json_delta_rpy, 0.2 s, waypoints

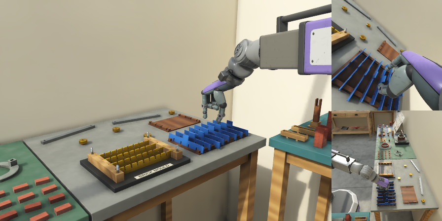R 735 -118 73, 1 1 -100, 99 14 1, 21, tips 15 20 122, 15 76 123, 6 36 87, -8 31 78, -18 32 70. Base. Camera 70 438 337, 83 -49 -27, -51 -86 -1

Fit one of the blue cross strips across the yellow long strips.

{"arm": {"position": {"x": 15.8, "y": -52.5, "z": 0.1}, "rotation": {"roll": -0.3, "pitch": -0.1, "yaw": 0.1}, "grip": 0.20, "thumb": {"thumb_x": 0.0, "thumb_y": 2.0, "thumb_z": 0.0}, "index": {"index_x": -0.8, "index_y": -2.3, "index_z": 0.0}, "middle": {"middle_x": 0.0, "middle_y": 0.4, "middle_z": 0.7}, "ring": {"ring_x": 0.0, "ring_y": -0.1, "ring_z": -0.5}, "little": {"little_x": 0.2, "little_y": 0.2, "little_z": 0.5}}, "base": {"forward": 0.1, "left": 0.1, "turn_left": 0.0}}
